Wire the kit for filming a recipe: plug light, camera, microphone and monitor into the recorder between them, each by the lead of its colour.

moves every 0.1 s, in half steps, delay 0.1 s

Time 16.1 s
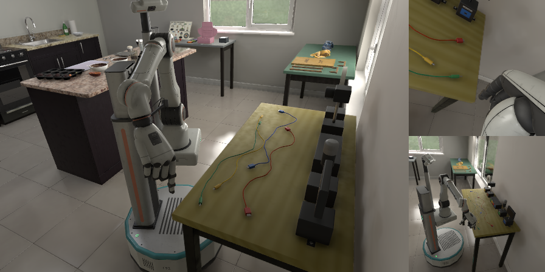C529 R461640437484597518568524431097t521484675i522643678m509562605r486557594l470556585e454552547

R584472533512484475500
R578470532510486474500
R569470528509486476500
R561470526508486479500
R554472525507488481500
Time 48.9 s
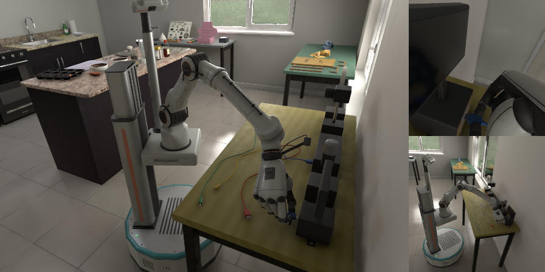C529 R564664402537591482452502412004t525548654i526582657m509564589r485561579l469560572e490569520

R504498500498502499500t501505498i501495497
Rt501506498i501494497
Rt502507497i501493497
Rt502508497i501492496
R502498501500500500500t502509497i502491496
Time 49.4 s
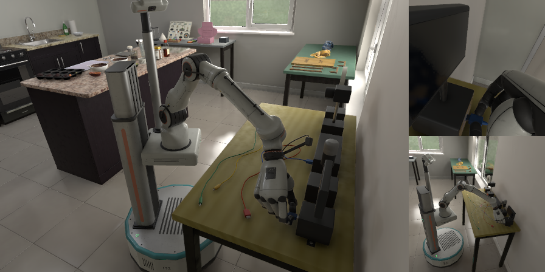C529 R565664402538591481451502413003t524548654i526582656m509564589r485561579l469560572e491570520

Rt502512495i502488494m500500501
Rt503517492i503483491
Rt503518492
R504500500497504496500t503519492i504482491
R509500500497506492500i504482490
R511500501495508491500
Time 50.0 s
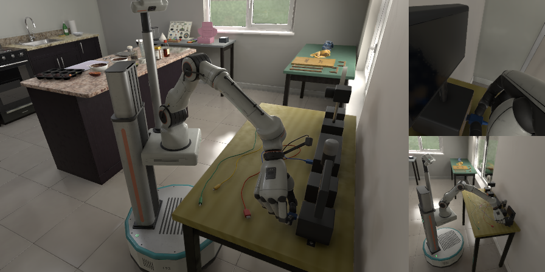C529 R565664401538590480450502413003t524549654i526582656m509564589r485561579l469560572e491570520

R514498502495508491500
R517498501494506493500
R518500500495504496500
R520498500497502496500
R521498499
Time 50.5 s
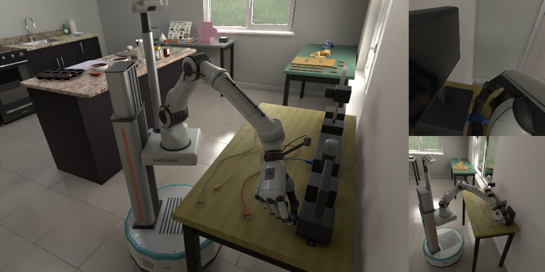C529 R566664401543586474444503417001t522551653i531582657m509564589r485561579l469560572e491570520

hold
hold
hold
R508498502
R503498504
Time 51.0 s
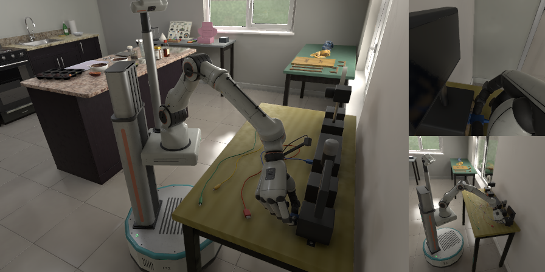C529 R567664401544586473443503418001t522551653i531582657m509564589r485561579l469560572e492570520

R498498504
R497498505
R497498505
hold
hold
R501498503498500499500t501509496i498489494
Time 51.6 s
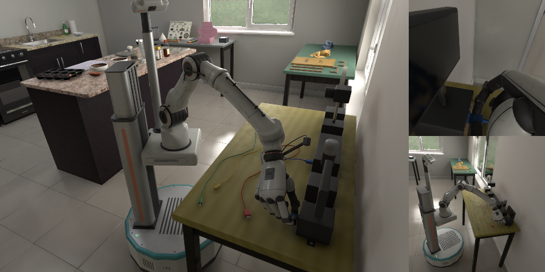C529 R567664401544586474444503417001t524551654i531582657m509564589r485561579l469560572e491569521

R501498503497500496500t499500500i500499500
R501500503t500499500i500501500
R501500503497500496500t501498500i501501500
R501500503498500495500t501498500i501502500
R498498504t500497500i500503500m500500501r500500501l500500501
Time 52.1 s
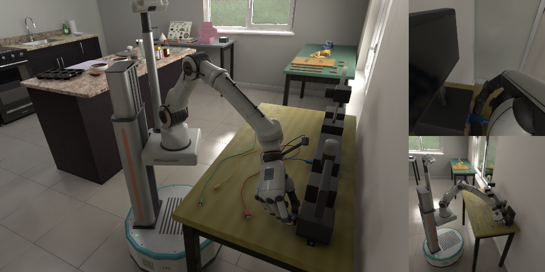C529 R567664401546584472444503417005t523549654i531584657m509564589r485561579l469560572e491569521

R493490506499502497500t500492500i498509499m500498506r500499502l500500503
R487480509498506499500t500488501i496513499m500497510r500497508l501497507
R476468513499514502500i495510500m500498511r500498505l501498504
R466462520503520504500m500500508r501496506l501497507
R459460525502526505500i496501500m500500505r501497505l501499505
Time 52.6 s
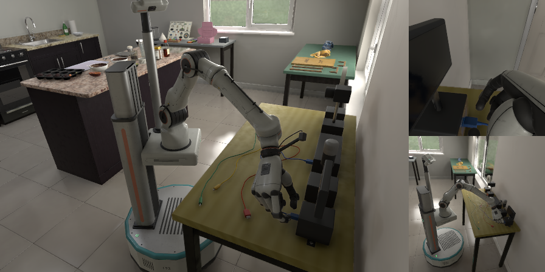C529 R563660403545584468438503422022t523536655i527598657m509561601r486559586l469557578e489567524

R454462527504530506500m500500503l501499505
R454470527504534506500r500500503
R454476527504534506500m500500501r499501502l501500502
R453486529505534504500r499501502
R452492526505534504500r500501502
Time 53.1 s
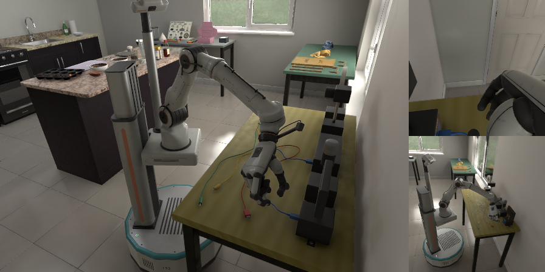C529 R551652410530586460418502443023t523535655i524598657m509561605r486556592l470556584e488564529

R452500526506534505500
R452508526506534505500
R451520524505534504500
R453530520505534504500
R461540513505530503500
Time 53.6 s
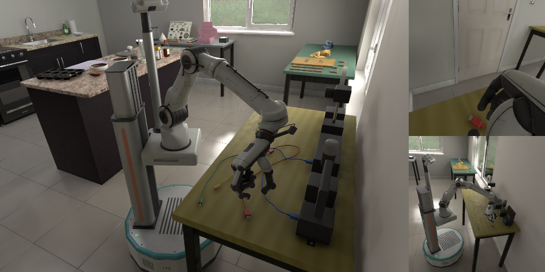C529 R536655417513589456403501475023t523535655i524598657m509561605r486557593l470556585e490565527

R471544506505524503500
R481542498505518503500
R492532494504514502500
R497518496
hold
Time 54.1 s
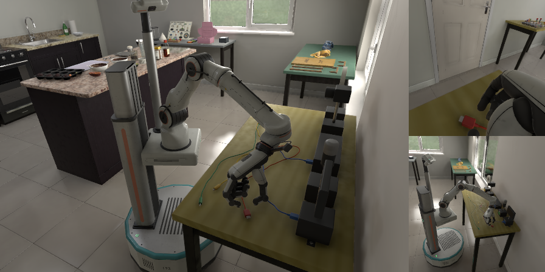C529 R531665416505591458401501490023t523535655i524598657m509561605r486557593l470556585e494570522

hold
hold
hold
R497508492t501505500i501495500
R495518482
R496524485i501495500
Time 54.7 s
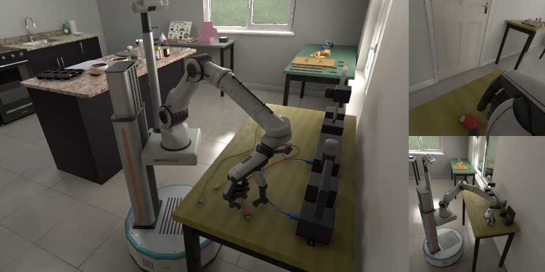C529 R531667415505591458401501490019t524538655i524595657m509561605r486557593l470556585e494571521

R498520495t500502500i500495500
R497512501i500495500
R497506501t500502500i500495500
R499502502t500503500i500495500
Rt500504500i500495500
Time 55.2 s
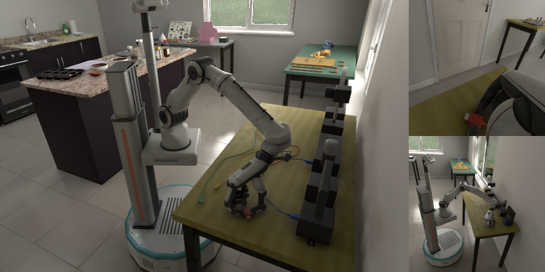C529 R531671413505591458401501490011t524542655i525587657m509561605r486557593l470556585e496573519

Rt500504500i501495500
Rt500504500i501495500
Rt500499500i500499500
Rt500503498i500496497m500500499r499500499l500500498
Rt500507496i501493495m500500496r500500496l500500496
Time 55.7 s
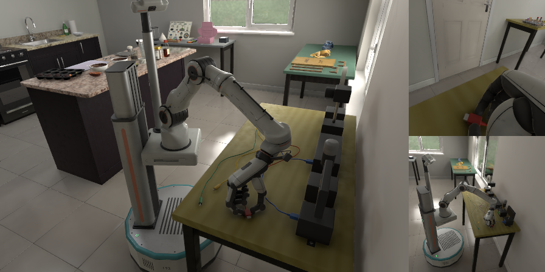C529 R531671413505591458401501490007t525545654i525583657m509561605r486557593l470556584e496573519

Rt501511496i502490495m500500495l501500496
Rt501506498i501494498m500500495r500500496l501501496
Rt501504499i501496499m500500495r500500496l501501496
Rt500504499m500500496r500500496
Rm500500496r500501496l500501497
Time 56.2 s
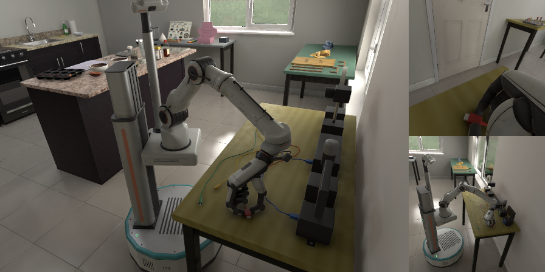C529 R531671413505591458401501490005t525546654i526583656m509562597r486557586l470557578e496573519

R500496500m500500496r500501496l500501497
R505490498m500500496r499501496l500501497
R514480498500498500500m500500496r499501497l500501497
R527468499500494500500
R539458505498490499500t501504499i500495498m500502498r500502498l500501498
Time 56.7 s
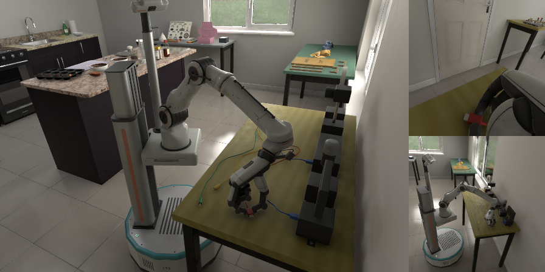C529 R533668413505591458401500488005t524546654i526583656m509562591r486558581l469559574e496573519

R560454524498484499500
R573454543500480500500
R573466561500476500500m500501499r499502499
R571476571500474500500
R566486580500474500500
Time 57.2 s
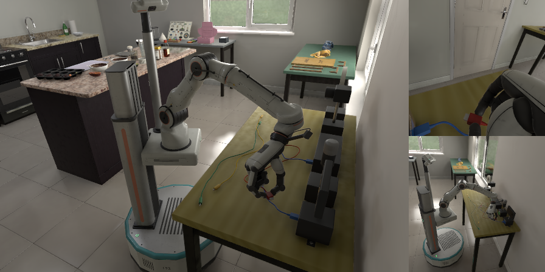C529 R551658423512591460404500471006t525546654i525583657m509564589r486560580l469559572e498570525

R561492582501472498500t501506498i501494497
R558498583501470498500t501507498i501493497
R558500584501468498500t501508497i501492496
R557504586501468498500t501509497i502491496
R554504587501468498500t501510496i502490495
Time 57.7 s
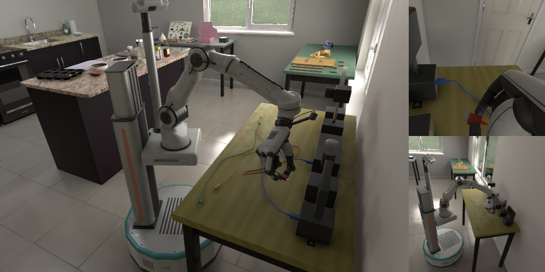C529 R570657446523590464416500445006t525546654i526582656m509564589r485561579l469559572e496564538

R551506588502470501500
R551508588502470501500
R551510588501470498500
R550512587503472499500
R550512587503476499500
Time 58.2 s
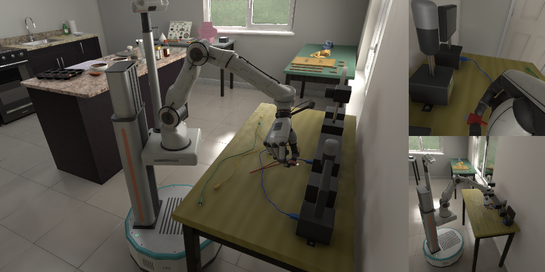C529 R586660470532591472435500424006t525546654i526582656m509564589r485561579l469559572e494561548

R550512587503478499500
R542510575503480499500t501509497
R536508564502486501500t502510496
R525506545500490500500
R516504532501494498500t501508497i501491496
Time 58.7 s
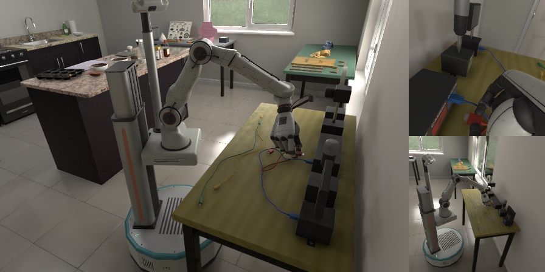C529 R599663492536591478449499414006t525546654i526582656m509564589r485561579l469559572e497561554

R505502513t501509496i502490495
Rt501506498i501493497
R498498499t501504499i501496498
hold
R500498500
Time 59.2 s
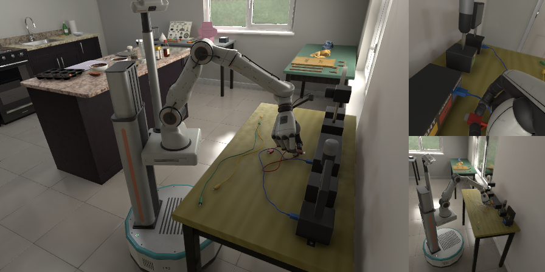C529 R600664494536591479450500413006t525546654i526583657m509564589r485561579l469559572e497561555

R507498494500498500500
R514500489
R526500483500498500500
R534498480500496500500
R526498483
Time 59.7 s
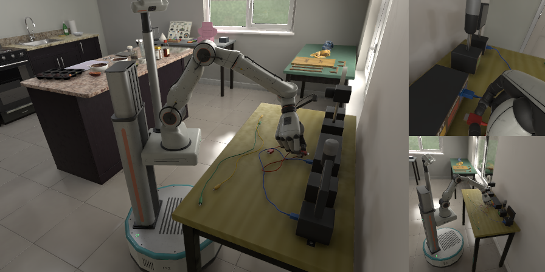C529 R606664491536591480452500412006t525546654i526583657m509564589r485561579l469559572e501564553

R516498490
R509498495
R506498496
R506498496499502497500
R505498498
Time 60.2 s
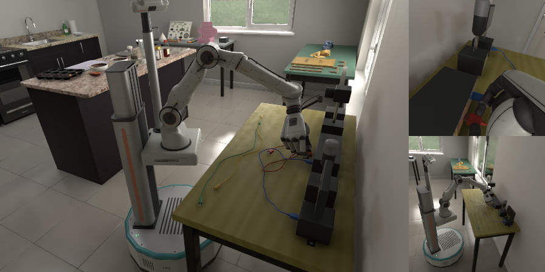C529 R609664489537591480452500412006t525546654i526583656m509564589r485561579l469559572e504566552

R504498497500502500500t501505498i501494497
R504498497500502500500t501506498i501493497
R504500497500502500500t501508497i501492496
Rt501509497i501491496
Rt502510496i502490495
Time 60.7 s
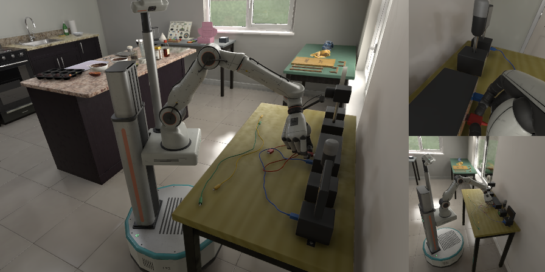C529 R610664489536591479450500413006t524546654i526582656m509564589r485561579l469559572e505566552

hold
Rt502512496i502488494
R504500497499502497500t503517493i504483491
R506500496498504495500t503518493
R510500493496504494500t503519492i503481490
R513500495496504494500
R513502495498504495500
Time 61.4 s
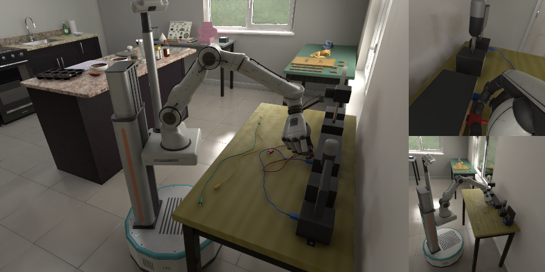C529 R610664488538589476448500415005t523548654i529582657m509564589r485561579l469559572e506567553

R511502494500502496500
R512502493499500497500
R515502492
hold
hold
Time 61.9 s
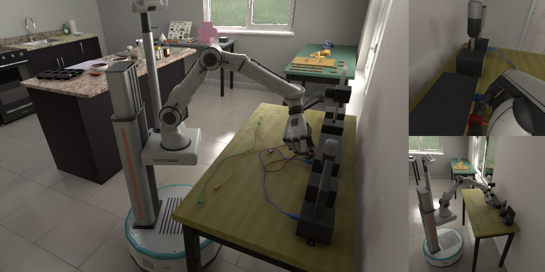C529 R612664488540588474445500416005t522548654i525583657m509564589r485561579l469559572e507568553

R506502496
R498502499
R495502502
R494502504502500501500
hold
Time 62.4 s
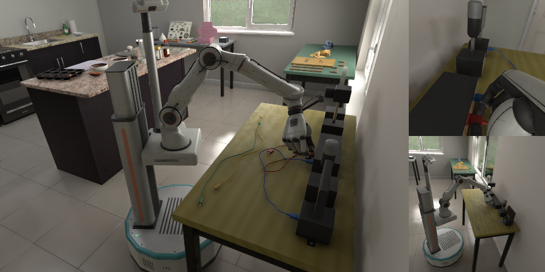C529 R611664488541587474446500416005t523547654i526583657m509564589r485561579l469559572e506567553

R495502502
hold
hold
R497502501501500498500t501510496i502490495
R497502501499500497500t499500500i500499500
R498502499498502495500t500499500i500501500
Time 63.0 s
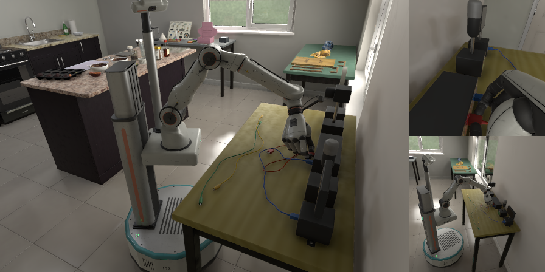C529 R611664488541587474446500416005t524547654i526583657m509564589r485561579l469559572e506567553

R498502499498502495500t500498500i499502500
R497502501498500495500t501498500i500503500
Rt500497500i499503500
R492496503501504498500t500492500i499511499m500498506r500500504l501498504
R489488506501508498500t500489502i498517499m500497510r500498505l500498504
